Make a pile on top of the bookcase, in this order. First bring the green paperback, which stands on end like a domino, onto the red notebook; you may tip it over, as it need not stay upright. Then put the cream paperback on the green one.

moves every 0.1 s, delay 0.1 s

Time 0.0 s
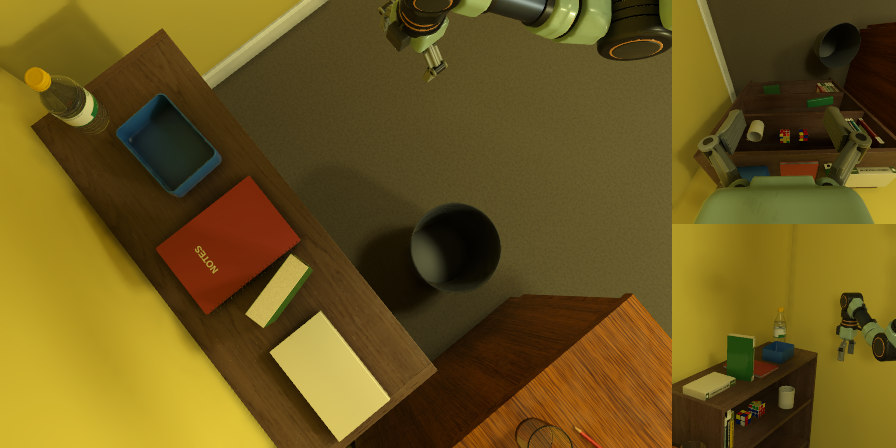C584 R526731343500600500563500423096e599695341

hold
B503503500
B509512500
B517524500
B525535500
B531543500
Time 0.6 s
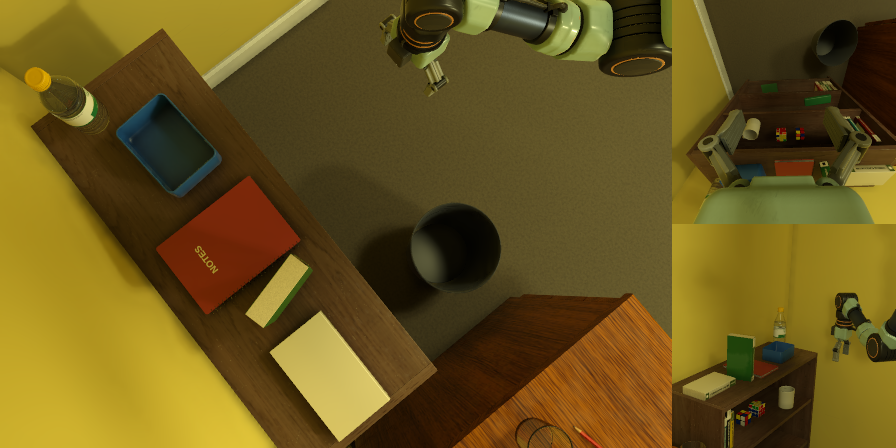C584 R526731335500600500563500423096e599695335

B535547500
B534546500
B532544500
B528538500
B521528500
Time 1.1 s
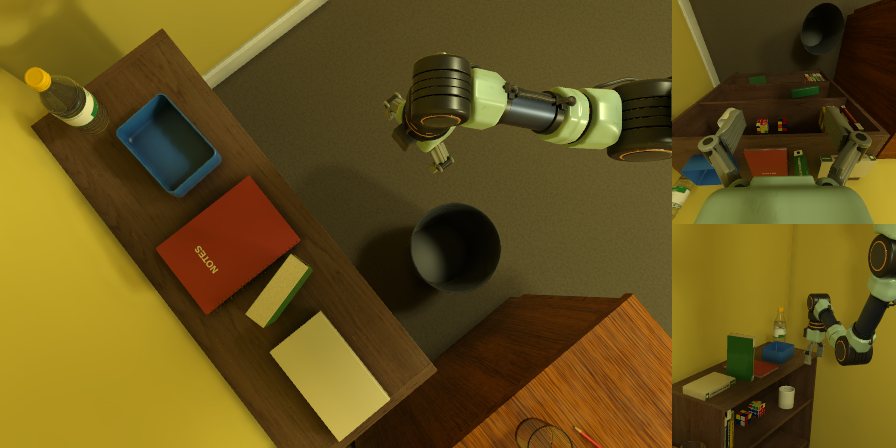C584 R528731303500600500563500423096e601695304

B513517500
hold
hold
hold
hold
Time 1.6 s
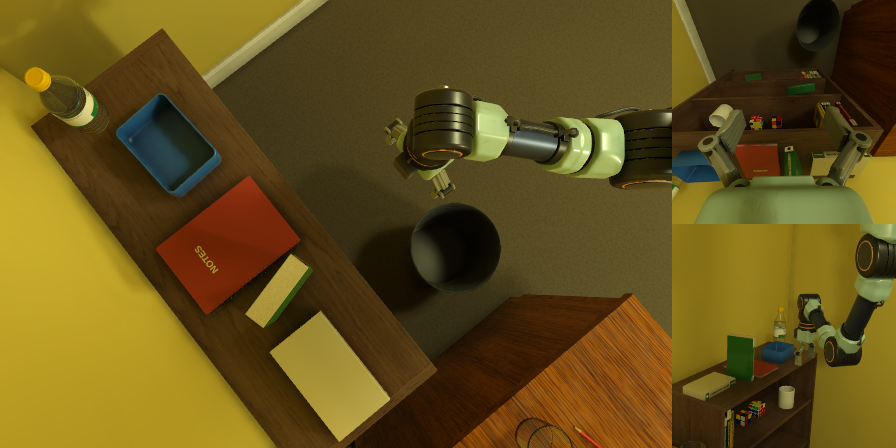C584 R528731296500600500563500423096e601695294

hold
R499499500500500503500
R498497499499499508500
R497496498498498512500
R496495497498498515500
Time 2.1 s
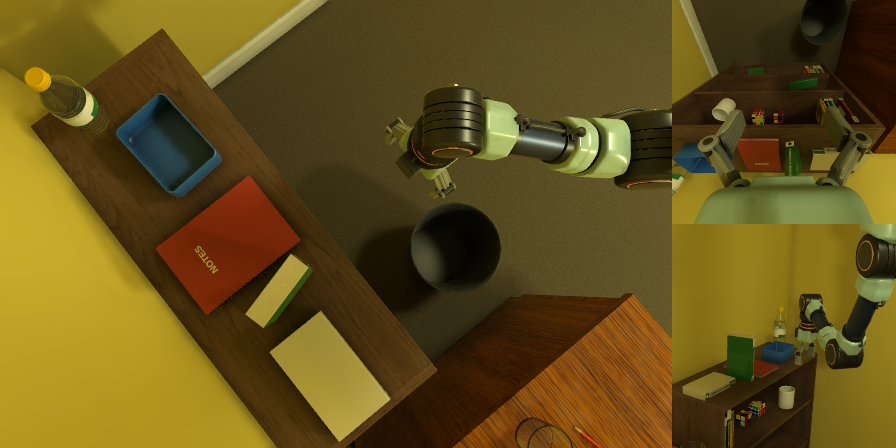C584 R527730296492600499564504423096e604696294

R495494497498498518500
R495493497497498518500
R495493497497498518500
R494492497497498518500
R495491497497498517500
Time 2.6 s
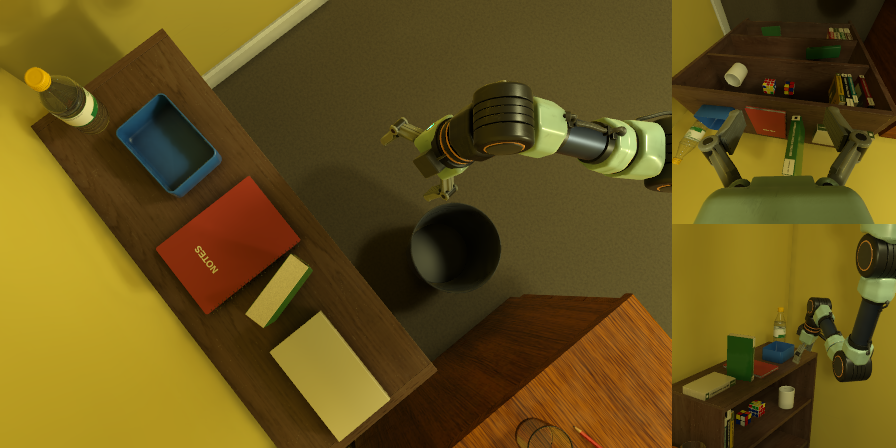C584 R525726294460592493563522425096e617702295

R494490496496498517500
R493490495495497518500
R493488495495497518497
R492486495495497517500
R491485494494497517497
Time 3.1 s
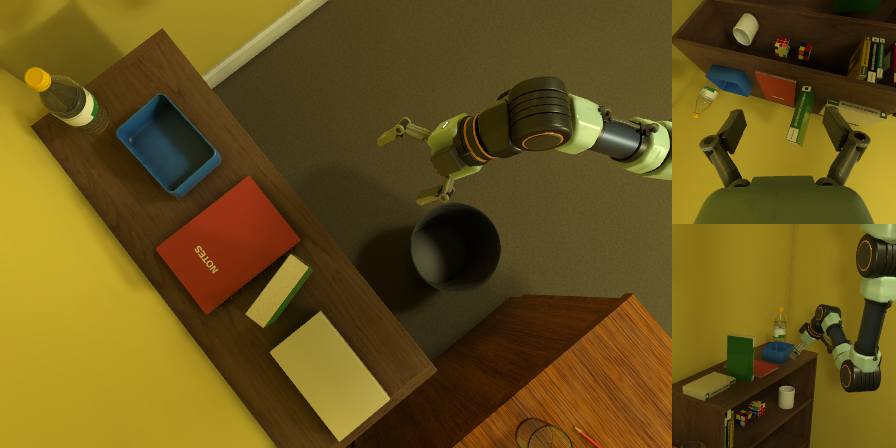C584 R521720292434573484557535426093e630704294

R490482492493496517500
R490479491492496516500
R488475490491495515500
R485472489490493513496
R482467486488492509500
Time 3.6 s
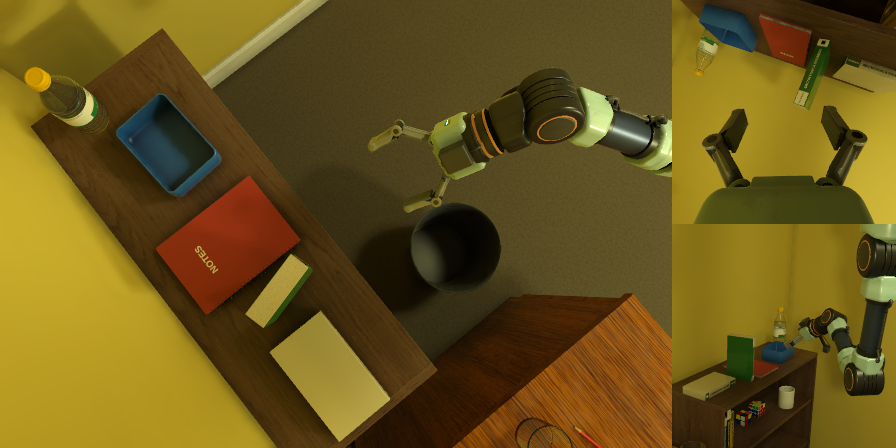C584 R515709287418548469552540425091e635705294

R481463484487491506500
R480460483486489502500
R480460484486488497495
R479460484487488495500
R480461484488489494500
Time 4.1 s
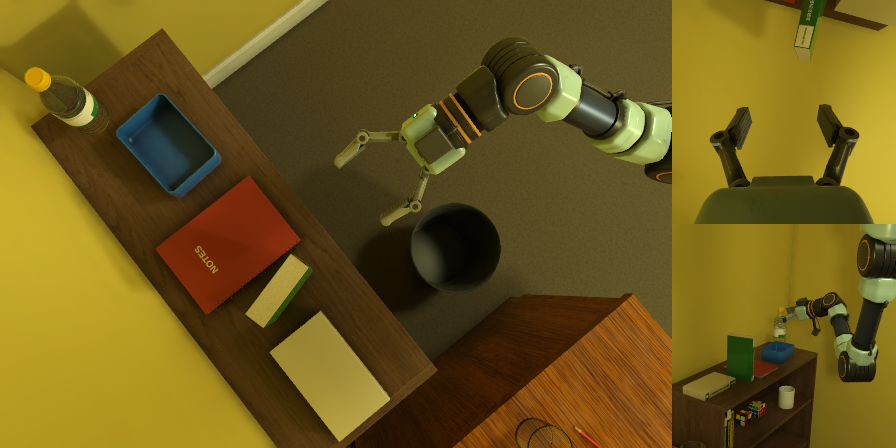C584 R504688278425534443565523427083e618702298

R481461483488489494500
R481462484488488494497
R486470488490490496500
R490479492493494497500
R496491496
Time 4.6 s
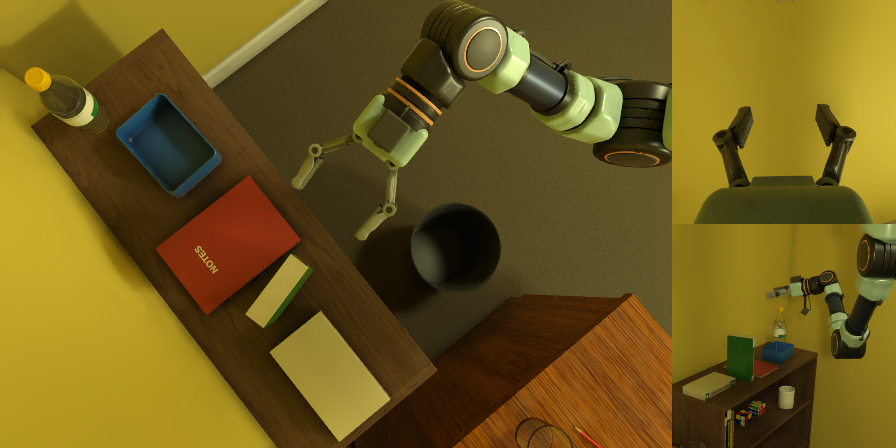C584 R495669270441527424579502439080e596692302

R499496499499499500500
R500500500
hold
R500501500
R501503500
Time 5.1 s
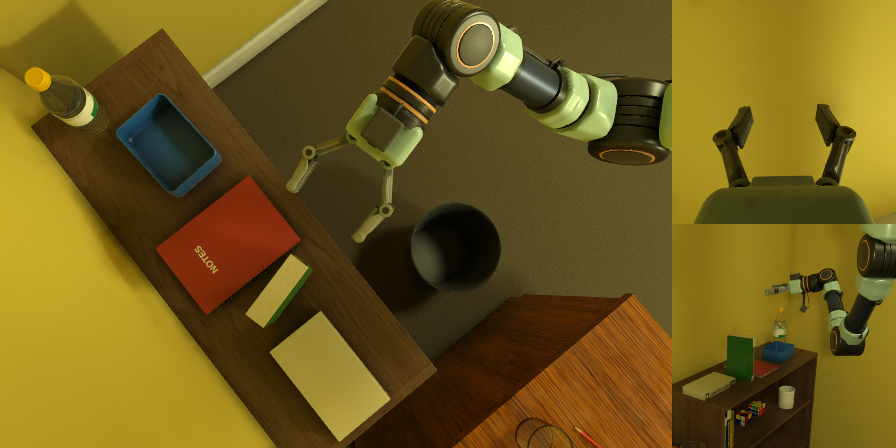C584 R494667269442526423580500440080e593690302

R500506500e500506500
R500511500e499512500
R500515500e499516500
R500518500e500518500
R500522500e501520500
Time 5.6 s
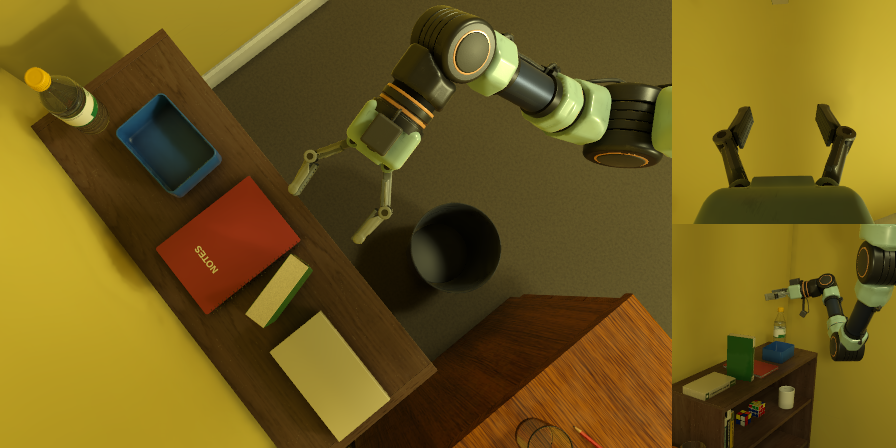C584 R494673269442526423580500440080e593695302

R500524500e502521500
R500524500e501521500
R500520500e500520500
R500520500e500520500
R500520500e500520500
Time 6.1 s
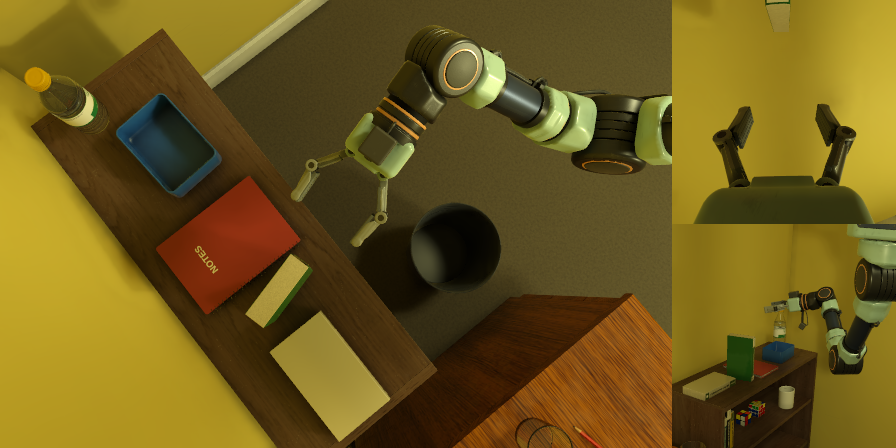C584 R494686269442526423580500440080e594706302

R500519500e499520500
R500519500e499520500
R500521500e500520500
R500520500e500520500
R500519500e499520500
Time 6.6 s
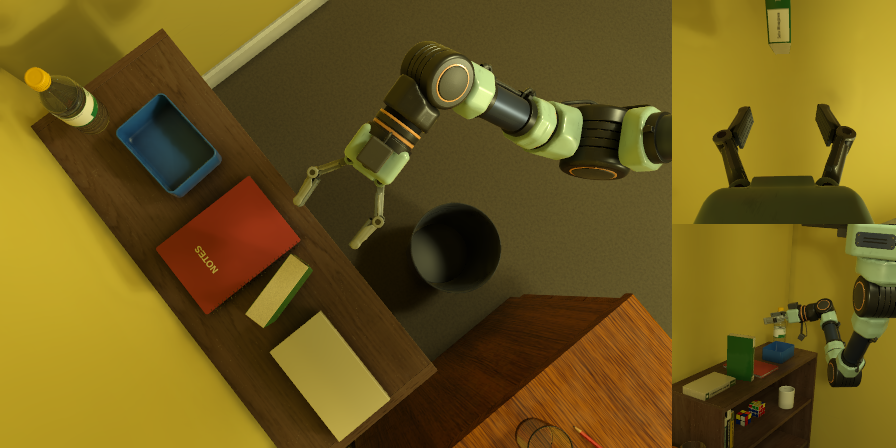C584 R494697269442526423580500440080e594717302

R500520500e500521500
R500520500e500520500
R500521500e500520500
R500520500e500520500
R500520500e500520500
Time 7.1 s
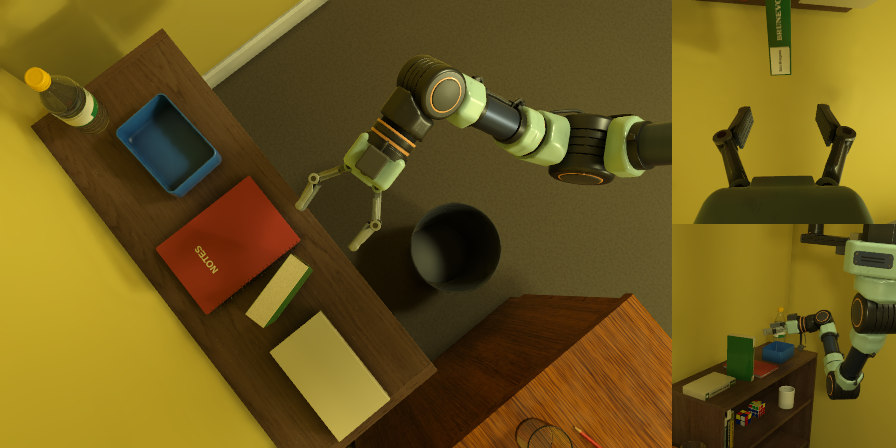C584 R494708269442526423580500440080e594728302

R500519500e499520500
R500521500e500521500
R500521500e500521500
R500521500e500521500
R500521500e500521500
